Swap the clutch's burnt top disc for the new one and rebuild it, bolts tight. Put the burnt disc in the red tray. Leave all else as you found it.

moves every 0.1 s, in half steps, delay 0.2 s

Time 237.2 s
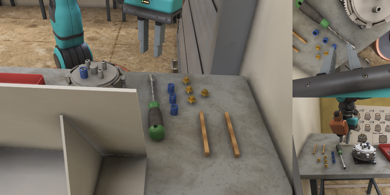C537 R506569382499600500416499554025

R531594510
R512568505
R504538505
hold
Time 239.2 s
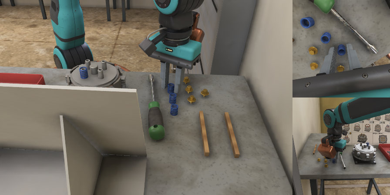C537 R517594384500600500416500554025

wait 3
R497476503
R497452503
R494416502
R489392502
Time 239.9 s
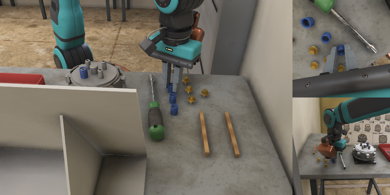C537 R517593384500600500416500554016

R473378500
R452378497
R422400494
R394428492
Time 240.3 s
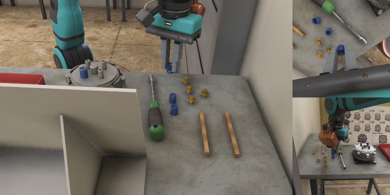C537 R514577384500600500416500554016

R374456491
R366478490
R366494490
R374506491
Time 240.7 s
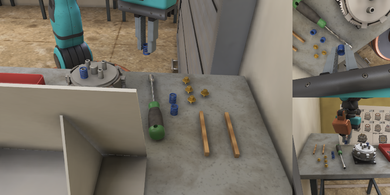C537 R499566383501600500416500554016

R400516492
R429522495
R459520499
hold
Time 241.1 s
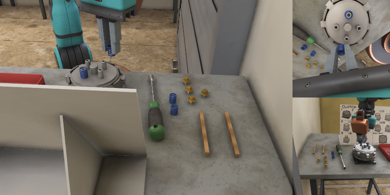C537 R482567381501600500416501554016

hold
hold
hold
R500502503
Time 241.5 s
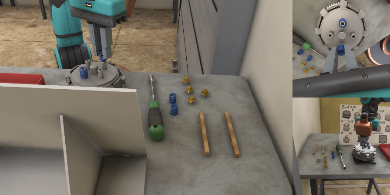C537 R477569381500600500416500554016

R500506503
R500514503
R498522501
R498528501
R498528501
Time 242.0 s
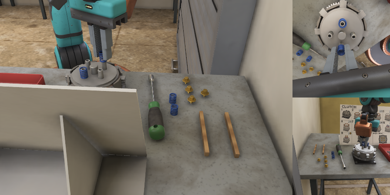C537 R477571381500600500416500554016

R498520501
hold
hold
R500500503
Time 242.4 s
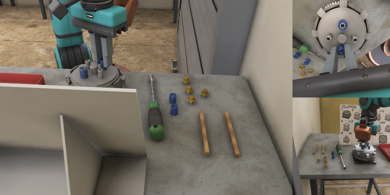C537 R477575381500600500416500554016

hold
hold
R498498501500500500510
R498498501500500500508
hold
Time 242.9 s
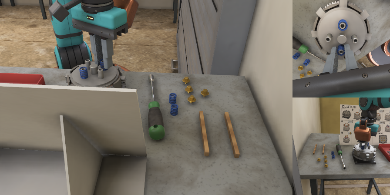C537 R477576381500600500416500554016

hold
R498494501
R501478502
R506458500500506500500
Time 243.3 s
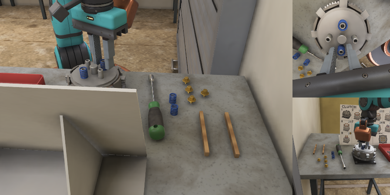C537 R477576381500600500416500554024

R534448497500518500500
R569448490500532500500
R600462484500544500500
R619478481500550500500
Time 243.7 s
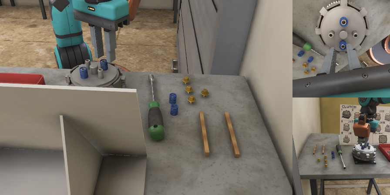C537 R479570380500600500419500558024

R627492481499554498500
R630504481499554498500
R623528482500554497500
R609554484500554497500
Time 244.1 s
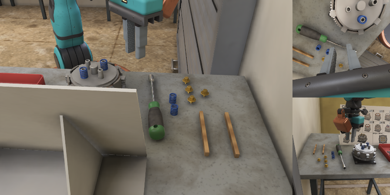C537 R498567377499600500437500578024

R581582490500552497500
R553594493499548498500
R528588499499540498500
R511570501499530498500
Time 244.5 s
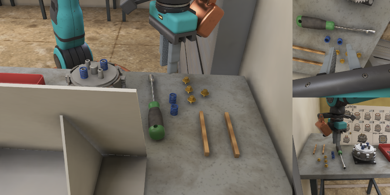C537 R514576375500600500462500593024

R504542502499518498500
hold
R498506501500504500500
hold
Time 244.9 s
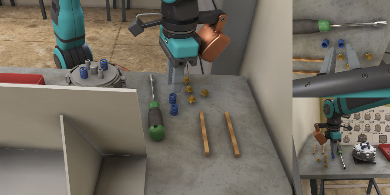C537 R517586374500600500477500597024

hold
hold
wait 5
R498512501
R498526501
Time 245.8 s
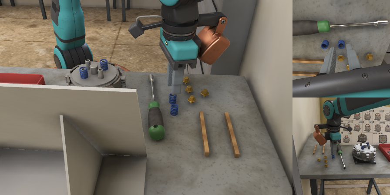C537 R517587374500600500478500598024

R498538501
R497538503
R497528503
hold
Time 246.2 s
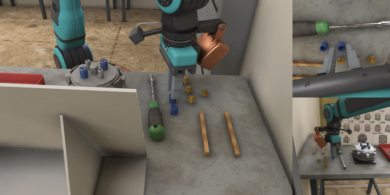C537 R517591374500600500478500598024

R498506501
hold
R498498501502500499476
hold
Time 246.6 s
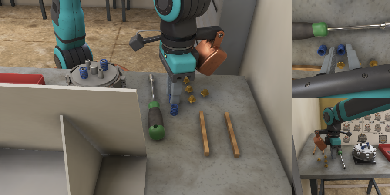C537 R517594374500600500478500598024

hold
hold
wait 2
R498476501499506498500
R497450503499514498500
